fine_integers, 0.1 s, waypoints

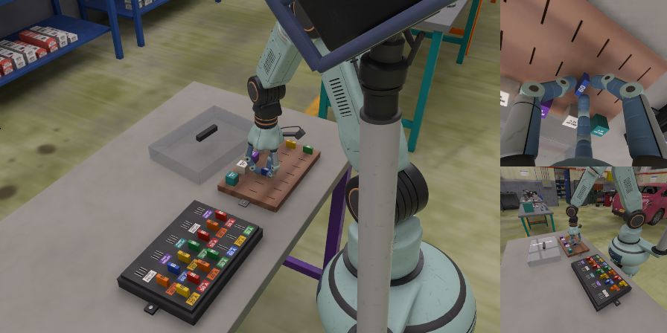R 347 -189 44, -1 1 -100, 0 100 1, 23, tips 0 -20 146, 17 10 147, -17 10 146. Base. Camera -170 766 904, 40 -68 -62, -86 -51 0
34735,-18916,4417,53,-31302,-82,2348,0,-1980,14638,1699,958,14661,-1709,1023,14640,0,0,0

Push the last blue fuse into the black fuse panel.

34748,-18823,3717,36,-31366,-80,2317,0,-1995,14643,1648,1023,14635,-1709,1047,14670,37,0,5
